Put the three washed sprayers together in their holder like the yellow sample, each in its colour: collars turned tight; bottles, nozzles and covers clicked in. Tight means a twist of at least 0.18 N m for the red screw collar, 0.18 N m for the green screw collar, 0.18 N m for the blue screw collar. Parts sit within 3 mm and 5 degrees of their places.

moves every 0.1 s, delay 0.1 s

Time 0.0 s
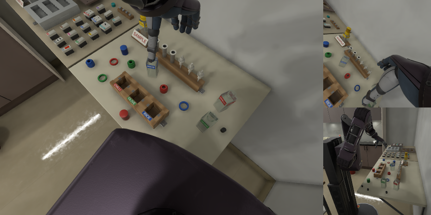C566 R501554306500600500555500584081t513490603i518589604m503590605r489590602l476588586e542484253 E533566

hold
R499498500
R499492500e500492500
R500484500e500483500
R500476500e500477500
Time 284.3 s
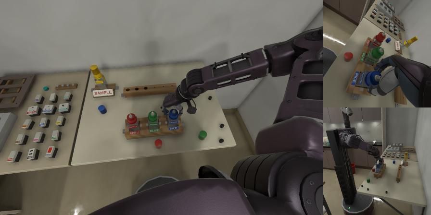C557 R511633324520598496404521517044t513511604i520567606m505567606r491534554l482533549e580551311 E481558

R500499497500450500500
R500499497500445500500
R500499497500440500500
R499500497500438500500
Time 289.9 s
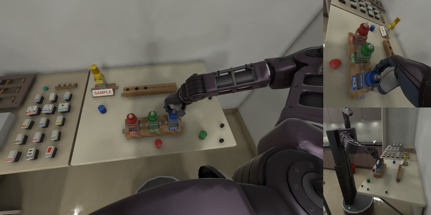C557 R511633324515598487425520563029t509518604i520559605m505560605r492536547l482535542e584560307 E481558

Rt514529490
Re498496501
R499501499500499499500
R498504499500495499500m501487495
R499507498500494500500
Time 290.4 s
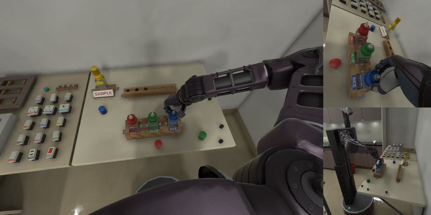C557 R511635324515598488423520561029t511518604i520559605m504559604r492536547l482535542e584560308 E481558

R499509498
R500511498
R500512498t503528490i498486496
R500511497
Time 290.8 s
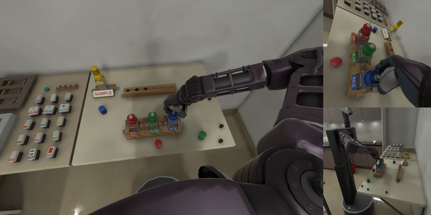C557 R511636325515598489421518558029t511516605i520557605m505557603r492536547l482535542e583561308 E481558

hold
R501508498
R501505497
R501504497
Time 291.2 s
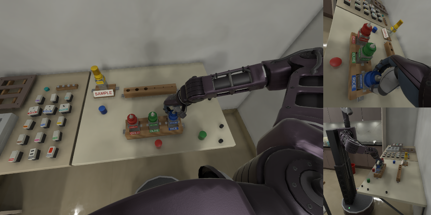C557 R511636325515598489421519558028t509516604i520556604m505557603r492536547l482535542e584561308 E481558

hold
R500504498
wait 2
R500503498t506526493i498490498m500490497
R501503499500499499500t505523495i498492498m500492498
Rt505520496i498493499
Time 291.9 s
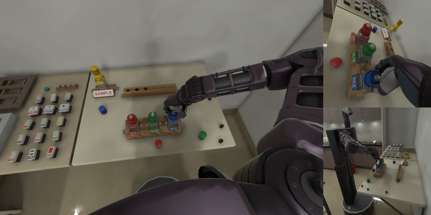C557 R511636325515598488421519558029t509516604i520557605m505557604r492536547l482535542e584561308 E481558

Rt504518497i499493499m500493499
R500503499499500499500t504516497i499494499m500494499
Rt504515497
hold
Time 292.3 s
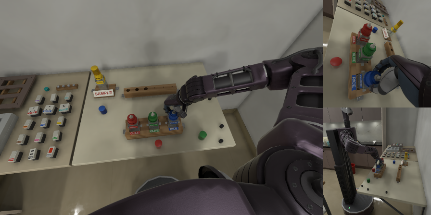C557 R511636325515598488421519558029t510516604i520558605m505557604r492536547l482535542e584561308 E481558

Rt503514498m500495499
R499500500500500500500
hold
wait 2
R499500500500500500500
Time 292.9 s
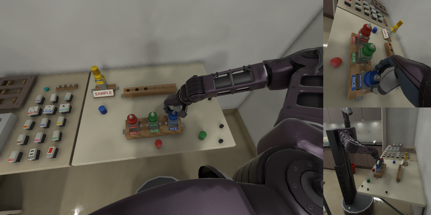C557 R511636325515598489420519558030t510515605i520557605m504557605r492536547l482535542e584561308 E481558

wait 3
Rt501514497i499495499
hold
hold
R499500500
hold
R499501500t501509499i499497499m500497499
R500503499500500499500t500501500i500499500m500499500
R500504499499500498500t500498500i500502500m500502500
Rt500496500i500504500m500504500
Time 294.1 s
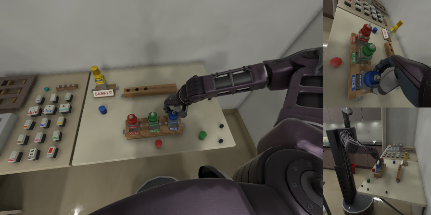C557 R511636325515598489420518558031t509514605i520558605m504557605r492536547l482535542e584561308 E481558

Rt501493500i500509500m500509500r500499501l500500501
Rt502495500i500510500m500511501r500500503l501498502
Rt502499500m501512501r500499504l500499503
R500501499t502502500i499502500m501511502l500499505
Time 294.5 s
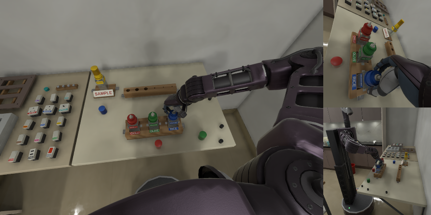C557 R511636325516598488421520558045t511509605i520567605m505565604r492536549l482534544e584561308 E481558

Rm501502500r500498503l500499504
R499499499m500498500r500499504
R499488499501498500500r500499504l501499502
R500474499501495500500m500498500r500500502
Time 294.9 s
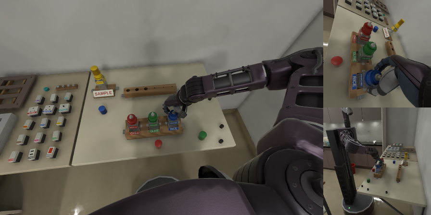C557 R511636324516598488421520557045t512511605i520568605m505569605r492534553l482533548e584561308 E481558

R506462498501488501500r500500501
R516458498501480502500l500500501
R531472498502475504500
R544494498501474504500
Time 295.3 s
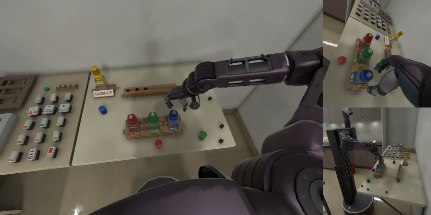C557 R516622324516598493410517540045t512511605i520568605m505568605r492534555l482532550e590555303 E481558

R550513498501474504500
R550523499501473504500
R547528499501473503500
R546530499500473503500
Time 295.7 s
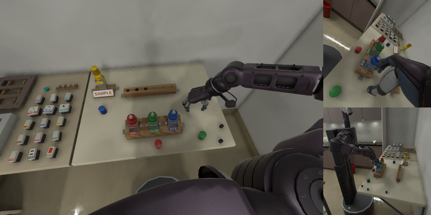C557 R535627324511599499401511507045t512511605i520568605m505568605r492534555l482532550e601556288 E481558

R547531499500473503500
R547531499500473504500
R547531499500473503500
R546530499499473503500
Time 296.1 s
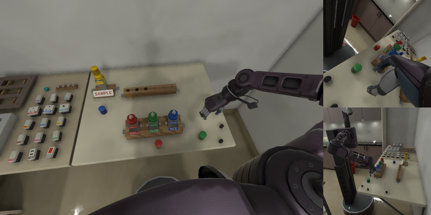C557 R555640323506600502405506470045t512511605i520568605m505568605r492534555l482532550e602558285 E481558

R544531499499474503500
R541534500499474503500
R528535500499479502500
R514535500499486501500
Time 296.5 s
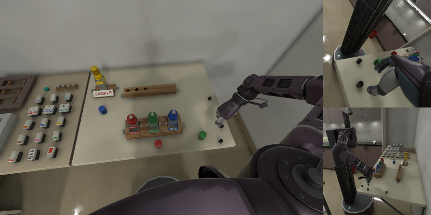C557 R572653323500600501421501439045t512511605i520568605m505568605r492534555l482532550e598563291 E481558

R504524500500492500500
R500511500
R499501499
hold
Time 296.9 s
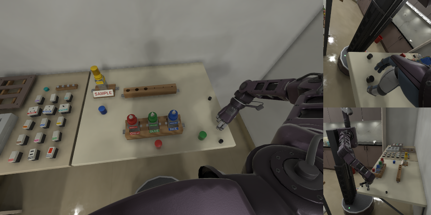C557 R574661323499600500427499432045t512511605i520568605m505568605r492534555l482532550e593569296 E481558

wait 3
R499499500
hold
R499499500
R499499500
hold
hold
R500506499t500505500i500495500m500495500
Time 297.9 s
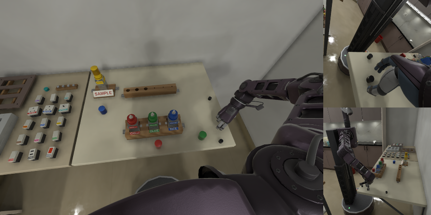C557 R574661323499600500427500432045t512511605i520568605m505568605r492534555l482532550e593569296 E481558

R500512498
R500511498i500495500m500495500
R499506499t500504500i500495500m500495500
Rt500504500i500495500m500495500
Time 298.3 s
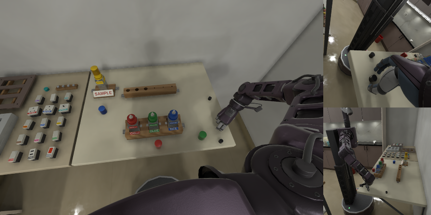C557 R574664323499600500427500432036t512515605i520563605m505563605r492534555l482532550e592571297 E481558

Rt500504500i500496500m500495500
Rt500505500i500496500m500495500
Rt500505500i500496500m500495500
Rt500505500i500496500m500495500
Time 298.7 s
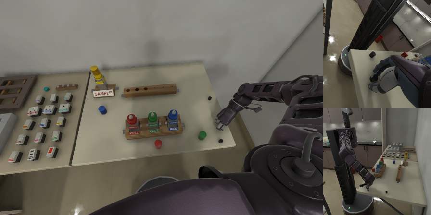C557 R574665323499600500427500432026t512519605i520558605m505557605r492534555l482532550e591572298 E481558

Rt500505500i500496500m500495500
Rt500505500i500496500m500495500
Rt500505500i500495500m500495500
Rt500501500i500495500m500499500
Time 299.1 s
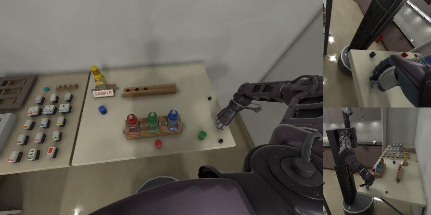C557 R574665323499600500427500432015t513525605i520553605m505552605r492534555l482532550e591572297 E481558

Ri500495500m500500499
Rt501507498i500499499m500497498
R496493499t501513496i499498498m500494498r500500498l500501498
R489480499500501500500t501511497i500499499m500496499l501500498
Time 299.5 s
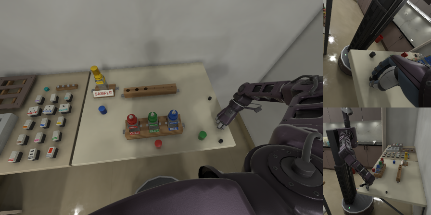C557 R574665323499600501427500432013t512525605i520550606m505551605r492534555l482532550e591572297 E481558

R478469500500503500500t501508498r500500497l501500498
R463465500500505500500t500506498i500497499l501500498
R454465500500506500500i499496499r500500498
R450465500499506500500r500500498
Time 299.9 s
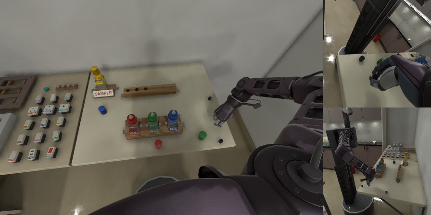C557 R564653323500600501424500435012t513527604i520551605m506551605r492534552l483533547e596564294 E481558

R450465500499506500500t500507498l500501499
R449465500499506500500t501508498r500501498
R450465499500506500500l500501499
R449465499500506500500l500501499e492491511
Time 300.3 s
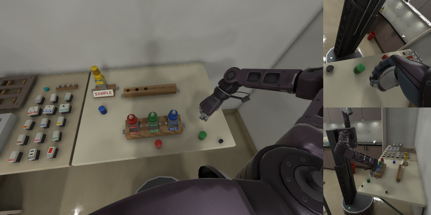C557 R546641323500600500419500441012t513526604i520551605m506551605r492534551l483533546e596561295 E481558

R450465500500506500500e489488515
R450466500499506500500
R451467500499506500500
R452468500500505501500
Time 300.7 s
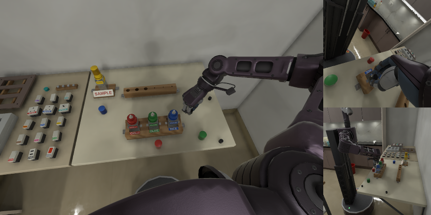C557 R524625324501600500414501448012t513527604i520551605m506551605r492535550l482534545e590556302 E481558

R462482499500504501500t500507499
R478505499500503501500
R492517499
R499512499
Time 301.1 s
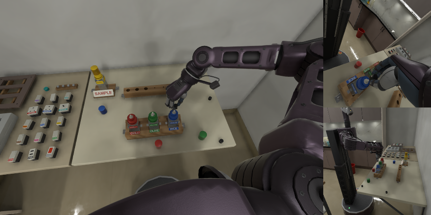C557 R512620324500600500412500453012t513526605i520551605m506551605r492535550l482534545e585555307 E481558

R500503499500500500500
hold
hold
R500502499500500501500
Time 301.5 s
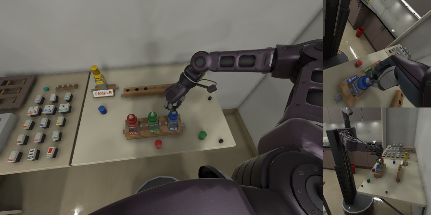C557 R511623324500600500412500453012t513526605i520551605m506551605r492535550l482534545e584556307 E481558

R501504499500500502500
R500504499
R499503499
R499501499
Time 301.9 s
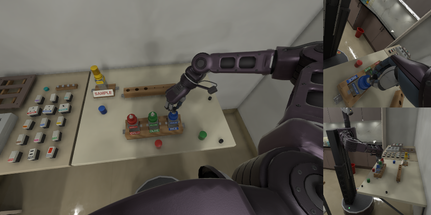C557 R512624324498600500412498453012t513526605i520551605m506551605r492535550l482534545e585557307 E481558

hold
hold
Rt501504499i500498499m500498499
Rt500501500i500499500m500499500
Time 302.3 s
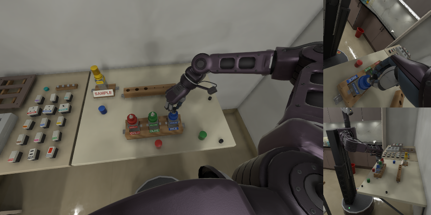C557 R512624324498600500412499453012t513526605i520551605m506551605r492535550l482534545e585557307 E481558

Rt500498500i500502500m500502500
Rt500496500i500505500m500505500
Rt500496500
Ri500503500r500500501l500500501
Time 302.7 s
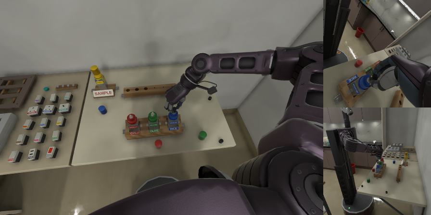C557 R512624324498600500412499453016t513524605i520553605m506553606r492535550l482534545e585557307 E481558

Rt500499500r500499502l500499502
Rt500501499r500499504l500499503
Rl500499503
Rr499500503l500499502
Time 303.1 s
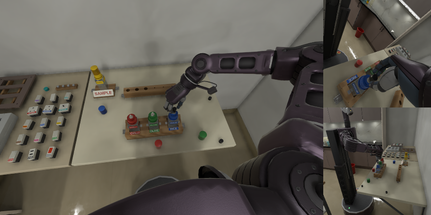C557 R512624324498600500412499453021t513522605i520556605m506556606r492534552l482533547e585557307 E481558

hold
Rr500500502l500500501
Rr500500501
Rt500494500i500506500m500506500
R499497500
R499494500
